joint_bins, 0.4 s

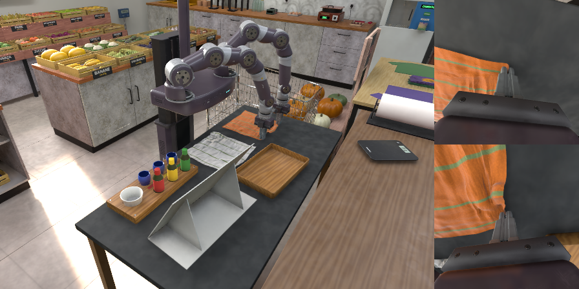R joints -56 68 17 70 0 25 147, 315 191 13, 0 0 -100, 100 -2 0, 2. L joints 40 45 46 81 -3 8 -128, 317 410 13, -1 0 -100, 100 -1 -1, 2. Torso joints 823. Base. Camera 857 -1102 836, -46 71 -54, 83 56 2

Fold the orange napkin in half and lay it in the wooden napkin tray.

128 127 128 129 128 127 128 0 128 127 128 129 128 128 128 1 128 128 128 128
